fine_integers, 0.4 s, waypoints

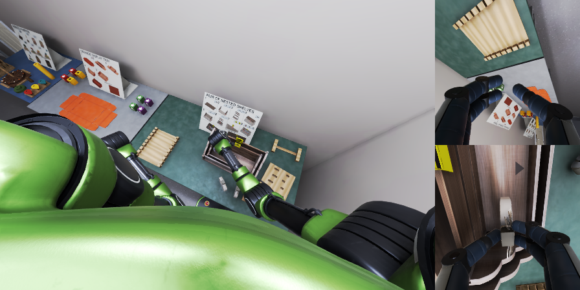R 485 81 140, -4 4 -100, -98 21 5, 14, tips 0 -16 145, 12 14 146, -12 15 147. L 301 573 317, 45 30 -84, -68 73 -11, 14, tips 0 16 145, 12 -16 147, -12 -15 147. Base. Camera 91 15 1021, 41 9 -91, 21 -98 0
48492,8115,14001,19680,-24378,-868,1381,0,-1639,14506,1152,1422,14622,-1151,1483,14660,30137,57328,31701,-9801,23810,1402,1407,0,1611,14544,1152,-1550,14685,-1152,-1462,14662,0,0,0

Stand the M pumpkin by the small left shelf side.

48445,8108,13795,19659,-24380,-864,2493,0,-2150,14511,1151,2061,14632,-1151,2146,14662,30117,57317,31730,-9797,23809,1410,1453,0,1579,14539,1151,-1548,14681,-1151,-1490,14712,32,-28,10
